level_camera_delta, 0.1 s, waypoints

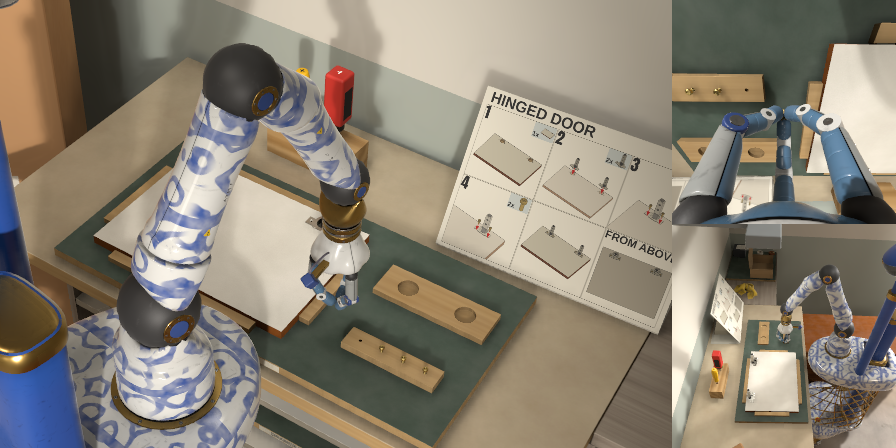R 58 1321 1250, 0 100 0, -47 0 88, 4, tips 0 -10 146, 8 4 146, -10 5 146. Base. Camera 1411, 3 68 73, 100 -4 0

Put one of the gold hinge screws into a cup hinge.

R463494540500500500496t500506497i492496495m508496495 B500500500
